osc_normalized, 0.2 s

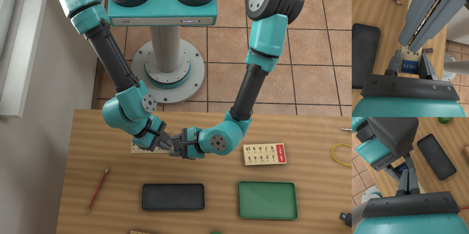R 746 18 164, 36 60 -71, 90 -42 11, 2. L 741 48 108, 0 -75 -66, -100 0 0, 42. Camera 901 49 972, -29 0 -96, 1 100 0

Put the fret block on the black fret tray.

[0.000, -0.004, 0.053, 0.000, 0.000, 0.000, 0.93, 0.000, 0.000, 0.000, 0.000, 0.000, 0.000, 0.32]
